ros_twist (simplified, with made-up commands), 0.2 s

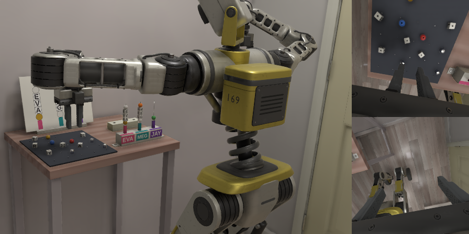R 278 -275 271, 0 0 -100, 0 -100 0, 110. L 386 339 91, 0 -1 -100, 2 -100 1, 25. Base. Camera -796 860 501, 75 -60 -28, -61 -79 6

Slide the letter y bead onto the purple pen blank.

right_twist: {linear: {x: 0.000, y: 0.000, z: 0.000}, angular: {x: 0.00, y: 0.00, z: 0.00}}
right_gripper: {position: 0.110}
left_twist: {linear: {x: 0.006, y: 0.204, z: -0.101}, angular: {x: 0.04, y: 0.00, z: -0.05}}
left_gripper: {position: 0.025}
cmd_vel: {linear: {x: 0.000, y: 0.000}, angular: {z: 0.00}}
